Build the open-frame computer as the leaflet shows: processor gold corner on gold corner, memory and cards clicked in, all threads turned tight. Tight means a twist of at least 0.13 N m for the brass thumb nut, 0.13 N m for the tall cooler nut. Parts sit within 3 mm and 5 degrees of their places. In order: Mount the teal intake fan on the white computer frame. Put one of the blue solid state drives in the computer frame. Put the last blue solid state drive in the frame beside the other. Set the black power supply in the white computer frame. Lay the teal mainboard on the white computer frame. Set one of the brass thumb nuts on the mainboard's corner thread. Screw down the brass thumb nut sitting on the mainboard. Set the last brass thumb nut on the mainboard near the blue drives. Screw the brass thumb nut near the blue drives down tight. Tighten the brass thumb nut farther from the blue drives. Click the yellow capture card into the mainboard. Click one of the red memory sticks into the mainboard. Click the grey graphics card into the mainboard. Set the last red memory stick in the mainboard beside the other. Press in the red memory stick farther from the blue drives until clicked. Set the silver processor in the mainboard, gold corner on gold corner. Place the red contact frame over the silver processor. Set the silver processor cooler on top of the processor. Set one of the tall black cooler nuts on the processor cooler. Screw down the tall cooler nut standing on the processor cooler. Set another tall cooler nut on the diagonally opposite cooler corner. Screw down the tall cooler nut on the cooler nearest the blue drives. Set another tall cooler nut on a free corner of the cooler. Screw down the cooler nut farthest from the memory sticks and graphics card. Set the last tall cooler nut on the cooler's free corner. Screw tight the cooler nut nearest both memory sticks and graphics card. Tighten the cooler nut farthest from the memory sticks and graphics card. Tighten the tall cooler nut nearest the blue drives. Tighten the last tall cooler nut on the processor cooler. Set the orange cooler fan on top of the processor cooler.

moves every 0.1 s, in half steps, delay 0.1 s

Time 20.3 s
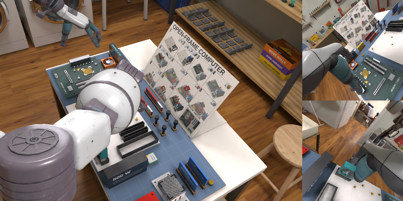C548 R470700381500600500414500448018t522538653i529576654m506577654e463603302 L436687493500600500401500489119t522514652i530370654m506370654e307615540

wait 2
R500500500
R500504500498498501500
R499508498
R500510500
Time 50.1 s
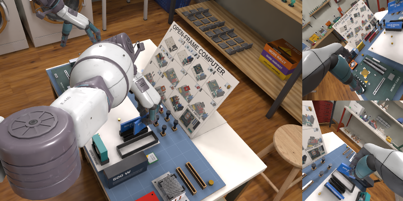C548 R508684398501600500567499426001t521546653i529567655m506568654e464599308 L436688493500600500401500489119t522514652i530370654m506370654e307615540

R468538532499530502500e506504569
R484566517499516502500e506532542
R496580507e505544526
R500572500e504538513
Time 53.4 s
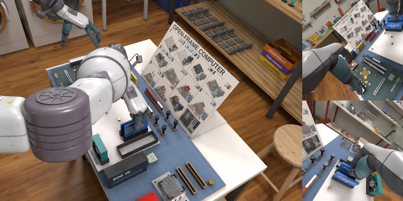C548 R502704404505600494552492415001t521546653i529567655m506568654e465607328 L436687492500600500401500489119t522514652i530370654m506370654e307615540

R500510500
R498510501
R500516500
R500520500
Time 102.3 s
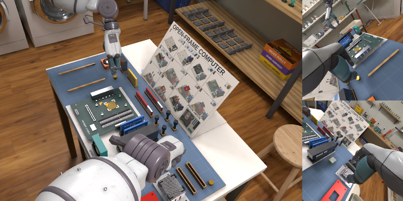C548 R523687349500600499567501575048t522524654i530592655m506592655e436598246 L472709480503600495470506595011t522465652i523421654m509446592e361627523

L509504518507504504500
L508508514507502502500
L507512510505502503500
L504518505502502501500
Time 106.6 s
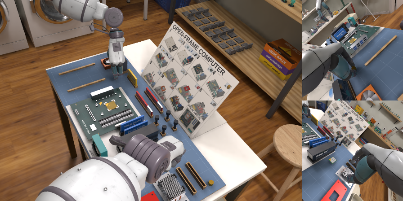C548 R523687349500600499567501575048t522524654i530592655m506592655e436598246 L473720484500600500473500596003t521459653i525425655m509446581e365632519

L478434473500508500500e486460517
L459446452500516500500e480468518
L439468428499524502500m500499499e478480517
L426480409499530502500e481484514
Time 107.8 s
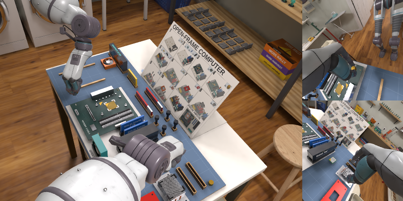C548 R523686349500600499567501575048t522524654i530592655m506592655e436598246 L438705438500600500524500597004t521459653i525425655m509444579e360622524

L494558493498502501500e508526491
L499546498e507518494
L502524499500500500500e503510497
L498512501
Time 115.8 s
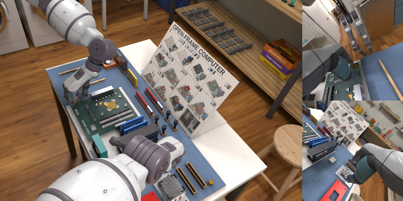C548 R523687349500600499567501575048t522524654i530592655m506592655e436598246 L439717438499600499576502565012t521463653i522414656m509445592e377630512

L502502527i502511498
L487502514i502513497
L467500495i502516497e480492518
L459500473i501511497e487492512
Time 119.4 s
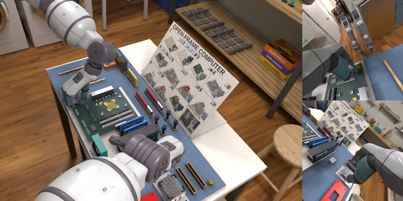C548 R523687349500600499567501575048t522524654i530592655m506592655e436598246 L440717433499600499577502564007t520460653i523421655m509445592e380630509

L500500500t501503500
L501500504
L512500521
L519500536
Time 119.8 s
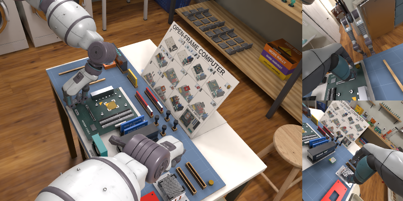C548 R523686349501600499567501575048t522524654i530592655m506592655e436598246 L441717435499600499577501564010t521463653i523421655m509445592e380630509

L506500527
L486502510
L479502512i501507499
L479502521i501508498
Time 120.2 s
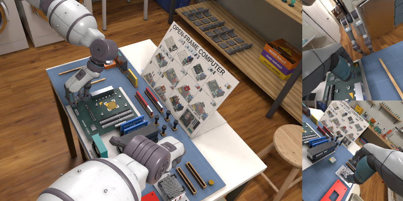C548 R523687349500600499567501574048t522524654i530592655m506592655e436598246 L440717437499600499576502564013t521463653i522415656m509445592e378630511

L493500527i501510498e489490512
L502500527i502512498
L487500514i502514498
L467502495i502516497
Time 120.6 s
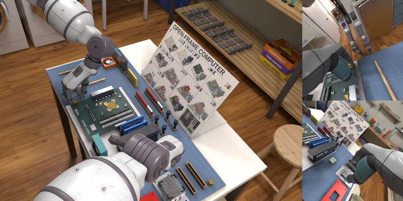C548 R523686349501600499567501575048t522524654i530592655m506592655e436598246 L437717442499600499577502564011t521463653i523418655m509445592e374629513

L461502472i501511497
L466500462i500498500e500498500
L490498474i499494501
L516498491i499493502
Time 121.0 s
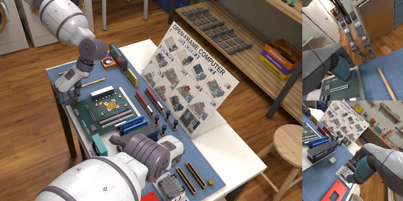C548 R523686349500600499567501575048t522524654i530592655m506592655e436598246 L431717437499600499577501564011t523467654i524426653m509445592e373629515

L524502489t497495499
L521500479t495495499
L506500471t495495499
L498500471t495493499
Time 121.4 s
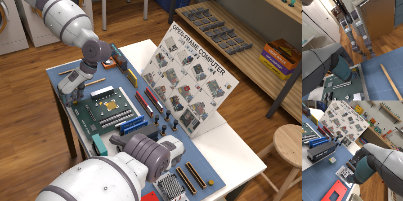C548 R523687349500600499567501575048t522524654i530592655m506592655e436598246 L436717434499600499577501564015t522468654i523421655m509445592e377630511

L513500488t497491499
L534498509t500492499e518496484
L543498531t502497499e512492490
L533500540t502502500
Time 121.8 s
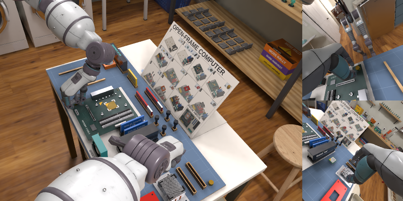C548 R523686349501600499567501574048t522524654i530592655m506592655e436598246 L441717435499600499577502564006t519459653i523421655m509445592e380629509

L506504527t502504501
L486502510
L477502513t501502500i501506499
L479502521i501507499
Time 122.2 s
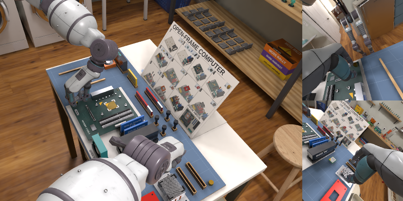C548 R523687349500600499567501574048t522524654i530592655m506592655e436598246 L440717437499600499576502565013t521463654i522415656m509445592e378630511

L491502528i501509498
L502502527i502511498
L487502514i502513497e487492512
L467500495i502515496e484492515
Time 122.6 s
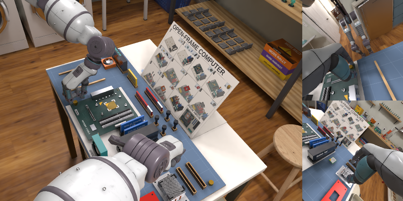C548 R523686349501600499567501575048t522524654i530592655m506592655e436598246 L437717442499600499577502564011t521463653i523419655m509445592e374629513

L461500472i501510497e487496512
L466500462i500499500e497502503
L492500473i499494502e507502494
L516498491
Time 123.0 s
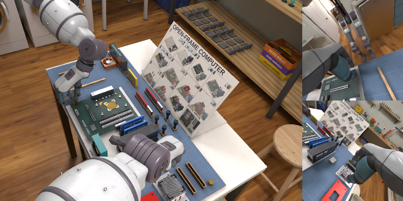C548 R523686349501600499567501575048t522524654i530592655m506592655e436598246 L432717436499600499576501564012t525467654i524425654m509445592e373629514

L522500491t496495499i499496501
L522500481t494496499
L508500471t494495499
L498500471
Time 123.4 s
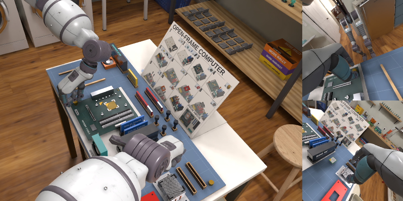C548 R523687349500600499567501575048t522524654i530592655m506592655e436598246 L436717434499600499577501564014t521468654i523421655m509445592e377630511

L511500488t497492499
L534500509t501492499e518496484
L542500529t502497499
L533500540t502502500
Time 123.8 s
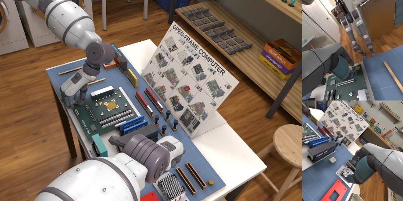C548 R523686349501600499567501574048t522524654i530592655m506592655e436598246 L441717435499600499577502564006t519459653i523421655m509445592e380630509

L508502527
L486500510t501503501
L477502513i501507499
L480502523i501507499
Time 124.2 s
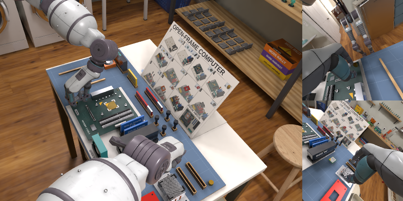C548 R523687349500600499567501574048t522524654i530592655m506592655e436598246 L440717437499600499576502564012t521463653i522415656m509445592e378630511

L493502527i501509499
L502502527t501500500i502511498e494492508
L487500512i502513498e489490512
L467500495i502515497e480494516
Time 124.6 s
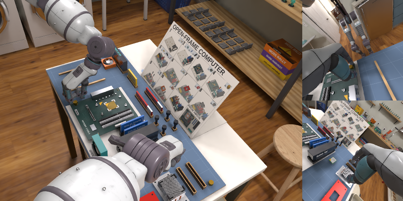C548 R523687349500600499567501575048t522524654i530592655m506592655e436599246 L437717442499600499577502564011t521463653i523418655m509445592e375629513

L461500472i501511498e484498511
L466502462i500499500e497502503
L491500476i499494501
L514500492
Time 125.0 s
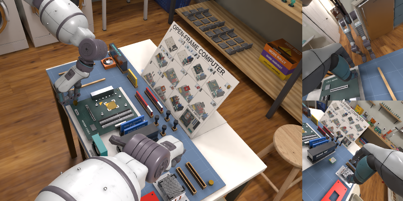C548 R523687349500600499567501575048t522524654i530592655m506592655e436598246 L432717437499600499576501564012t524467654i524425654m509445592e373629514

L524500489t496495499i499496501
L521500479
L508500471t494496499
L498500471t494493498
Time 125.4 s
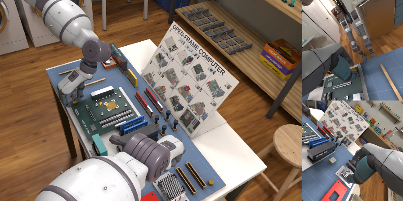C548 R523687349500600499567501575048t522524654i530592655m506592655e436598246 L436718434499600499576501564015t522469654i523421655m509445592e377630512

L513498488t496491498
L536498508t499491498e518496484
L542498529t501497500e512490490
L533500540t503502501
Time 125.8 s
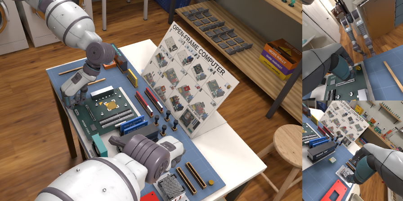C548 R523686349501600499567501574048t522524654i530592655m506592655e436598246 L440717433499600499577502564007t518460652i523421655m509445592e379630509

L506502527
L486502510
L476502511i501507498
L479502521t500501500i501507498
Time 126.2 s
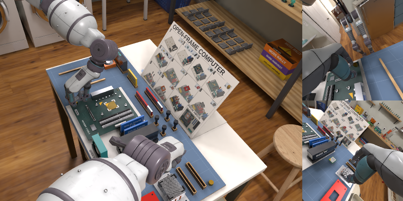C548 R523687349500600499567501574048t522524654i530592655m506592655e436598246 L441717437499600498576502565011t521462653i522415656m509445592e379630510

L492502529i501509498
L502502529i501511498
L487502512i502513498
L470500496i502515497e482492516
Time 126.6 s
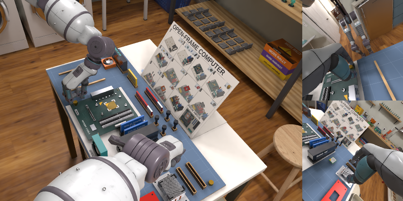C548 R523686349501600499567501575048t522524654i530592655m506592655e436598246 L438718442499600499577502564013t521463653i522414656m509445592e375630513

L472500491i502511498
Li500499500
L496500499i499494501
hold
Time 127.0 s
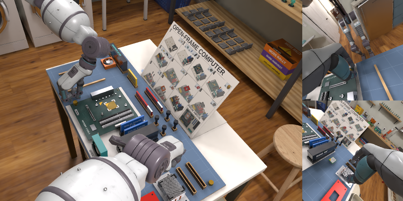C548 R523687349500600499567501575048t522524654i530592655m506592655e436598246 L434717441499600499577501564008t521463653i524425654m509445592e373629515

L499500496i499496501
L488502481
L480500466
L495500474
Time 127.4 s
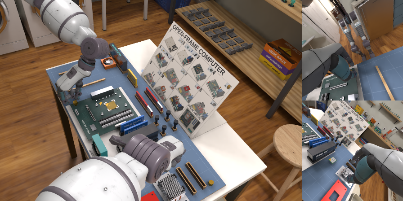C548 R523687349500600499567501575048t522524654i530592655m506592655e436598246 L432718438499600499577502564010t521463653i523421655m509445592e373629515

L516498491
L524500489t497495499e519498486
L521500479t495495499e522496483
L508500471t494495498
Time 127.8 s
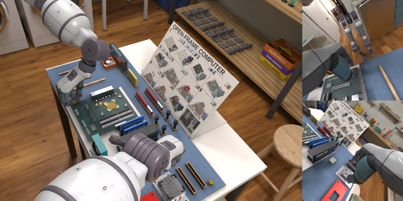C548 R523687350500600499567501575048t522524654i530592655m506592655e436598246 L435717435499600499576501565014t525468654i523421655m509445592e376629512

L498500471t494493498
L511500488t496491498
L534500511t500492498
L543500531t502498500
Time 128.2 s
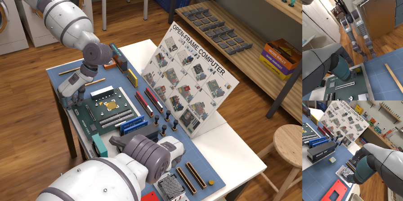C548 R523686349501600499567501574048t522524654i530592655m506592655e436598246 L439717433499600499577501564007t518460652i523421655m509445592e379630509

L533502540t503502501e502494499
L508500527t503504501
L486500510
L476502511i501507499
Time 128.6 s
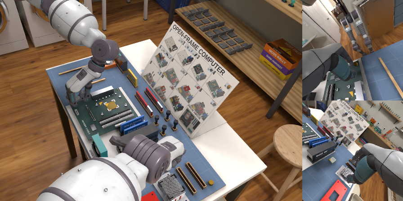C548 R523687349500600499567501574048t522524654i530592655m506592655e436598246 L442717437499600498576502564012t521463653i522416656m509445592e379630510

L479502521i501508498
L494502529i501509498
L502502529i502511498
L487500514i502514497
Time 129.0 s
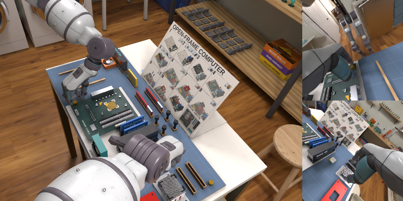C548 R523686349501600499567501575048t522524654i530592655m506592655e436598246 L438717441499600498577502564014t522463653i522412656m509445592e375630512

L465500496i502516497e480492516
L459500473i501512497e487492512
L468500461i500499500e497496503
L490502474i499494501
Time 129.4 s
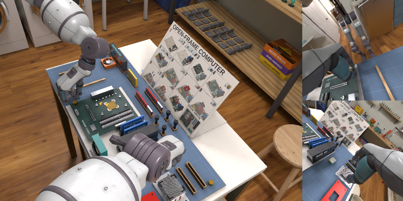C548 R523687350500600499567501575048t522524654i530592655m506592655e436598246 L432717438499600499577501564006t522463653i524428653m509445592e373629515

L516498491i499493502
L524500491t495496499
L524500481t493497500
L508502471t493496499
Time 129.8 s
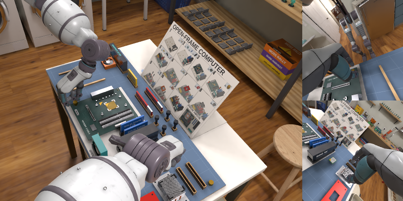C548 R523687350500600499567501575048t522524654i530592655m506592655e436598246 L435717435499600499576501565013t524467654i523421655m509445592e376630512

L496500472t495494499
L503494489t498493499
L519490507t501494499
L520492511t502497499
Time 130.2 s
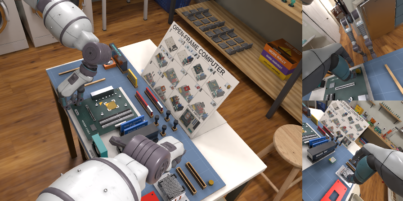C548 R523686349501600499567501574048t522524654i530592655m506592655e436598246 L437717432499600499577501564008t518461653i523421655m509445592e378630510

Lt503501500
Lt503503501
hold
hold
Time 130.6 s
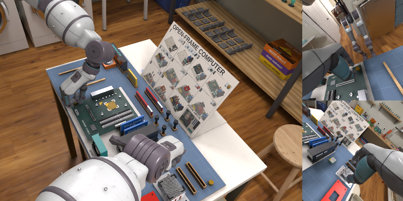C548 R523687349500600499567501575048t522524654i530592655m506592655e436598246 L438716433499600499577502564009t521463653i523421655m509445592e378630510

Rt500496500i499506501m500495497
Rt500485501i497518502m500479485
Rt500472500i494528500m501465461
Rt500469498i493527497m502471450
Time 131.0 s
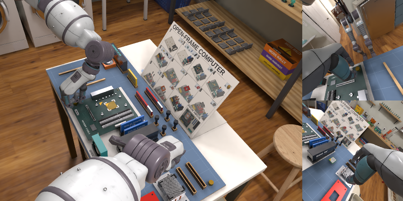C548 R523687349500600499567501575059t522510655i527610657m507569637e436598246 L438716433499600499577502564010t521463654i523421655m509445592e378630510

Rt500476497i495520496m502485457
hold
Rm501499491
Rm500500497
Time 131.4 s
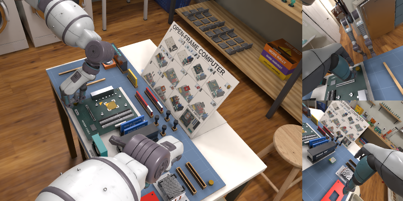C548 R523687349500600499567501575086t521486652i522630653m509554594e436598246 L438716433499600499577501564010t521463654i523421655m509445592e378630510

Rt500502501i500498501 L500498500e502492499
R502500499500502500500t500505501i499495501 L500488500e501486502
R504502501500506500500t500508502i499492502e500510500 L500472500500498500500e497482505
R509504502500512500500t500511501i500491501e502514501 L498454507500492500500e486474517
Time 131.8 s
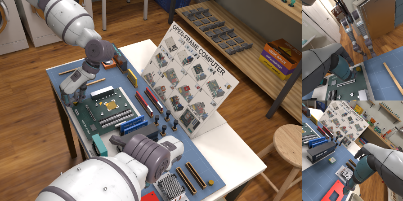C548 R523687349500600499568501573079t521490653i521624654m508555593e436599246 L438714433499600499576501565010t521463654i523421655m509445592e378628511

R515506502500516500500t500512501i500490501e506510505 L498438515500482500500
R520508505499522498500i500490500 L498444530500464500500
R524512505499528498500i500490500 L498460544500448500500
R529514506500534500500t500502498i500490500 L499476552498438501500e423488556
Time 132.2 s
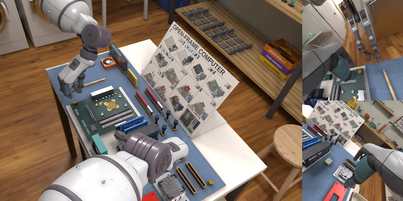C548 R528689350500600499579500561060t522502654i521611655m508555593e438600249 L438703439499600500558500581010t521463654i523421655m509445592e369622518

R533514505500538500500t500505499i500490500 L499482554498434501500e416486556
R535514504499540498500t500508500i500489500 L500484556498434501500e411488553
R536516502499540498500t500510500i500489500 L498484557499434498500e413490546
R537514504499540498500t499511500i500489500 L498484557499432498500e410484543
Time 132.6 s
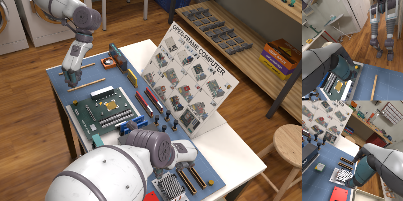C548 R534691351500600499592500540048t522508654i522600655m508555593e442600253 L437699449499600499520501598010t521463654i523421655m509445592e356620526

R535514506499540498500t500510500i501490500 L497484555498432499500e413480538
R535514506499540498500t500510500i501489500 L497484555498432499500e416480533
R535516506498538501500t500510500i500494500 L497486555500434500500e421478527
R537516504498540501500t500510500i500495500 L500484556500434500500e420476526
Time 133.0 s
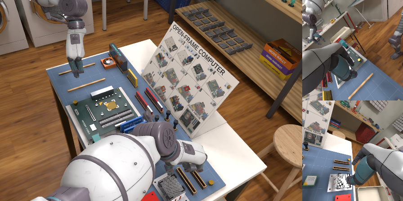C548 R542695352500600499600500509027t521522654i522586655m508554593e449600264 L437695462499600500465500594010t521463654i523421655m509445592e334614535

R535516504498540499500t500510500 L499484554499432498500e425474520
R532520503498540499500t501506499i502489498m500500499 L497486555499432498500e430474516
R535510506499540498500t500500499i500499500m500499500 L497482555501434498500e437470512
R535516504498540501500t500501500m500500501 L497486555502434499500
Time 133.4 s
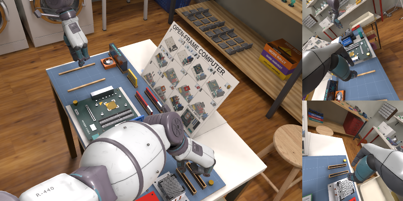C548 R549698353500600499598500479015t522531653i524579654m508554592e455601275 L436692473499600499425500566010t521463654i523421655m509445592e320609538

R537514506498538499500t499502501m500500501 L499484554502432499500
R537516506498538499500t500503500 L499486554500432500500
R535518504498540501500t500502500 L499484554501434498500
R535516504500540500500 L498486551501438498500
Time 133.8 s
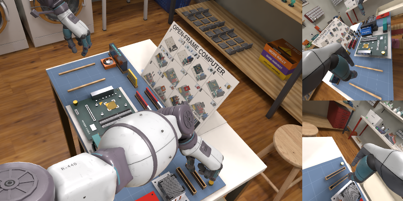C548 R557701355499600499588500452015t521533653i523583655m508554593e460604288 L436688485499600499402500522010t521463654i523421655m509445592e311607539

R535516506499540498500 L498488544502446499500e485496500
R535514506498540499500 L499492532502460501500
R535514506498538501500 L502494520502474499500
R532520503498536501500 L498504509
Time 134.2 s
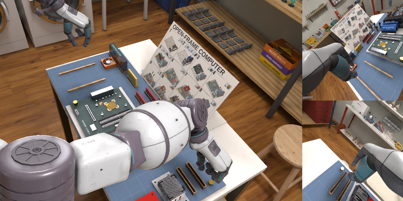C548 R564704356499600500570500429015t521533653i523583655m508554593e464609303 L436686492500600499400500491010t521463654i523421655m509445592e308606539

R530514504498534499500 L501500504502496499500
R524514505498528499500 L500498500
R518522503499520498500
R509532502499510498500
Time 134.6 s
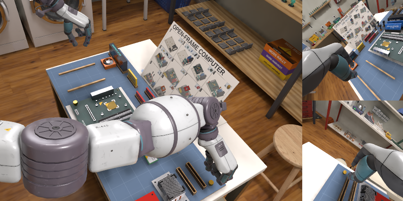C548 R569708357499600500554500416015t521533653i523583655m508554593e465615317 L436686492500600500401500489010t521463654i523421655m509445592e308607539

R504536501499504498500
R502538499498502501500
R502532499
R500522500
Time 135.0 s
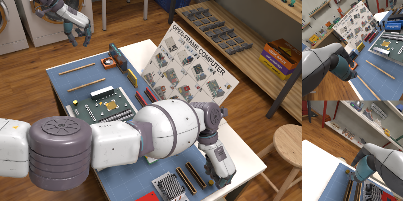C548 R570715357499600499552500415015t521533653i523583655m508554593e465620320 L436686492500600500401500489010t521463654i523421655m509445592e308607539

R500514500
hold
hold
hold
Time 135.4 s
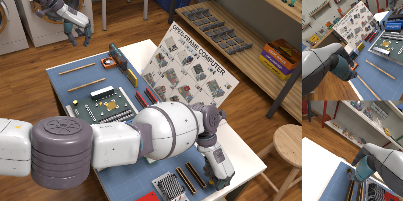C548 R570717357499600499552499415015t521533653i523583655m508554593e465622322 L436686492500600500401500489010t521463654i523421655m509445592e308607539

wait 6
R502512499502500499500
R502524499
R500532500
R498528501
